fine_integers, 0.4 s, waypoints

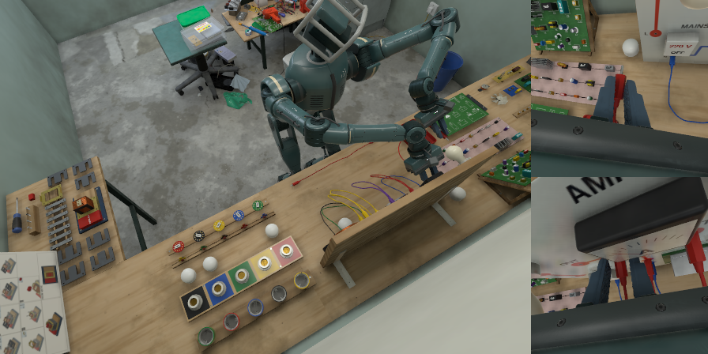R 650 72 253, 64 19 -74, 0 -97 -25, 25. L 519 243 260, 64 28 -71, -2 -92 -38, 13. Base. Camera 805 -592 1145, -45 17 -88, 47 88 -8
65013,7161,25291,-27295,1171,-9884,2457,51878,24325,26038,-26045,2207,-9448,1293,0,0,0

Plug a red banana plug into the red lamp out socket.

62222,6140,29892,-27222,1124,-9686,2457,52406,22619,25707,-25665,2563,-9525,0,-6,-3,0
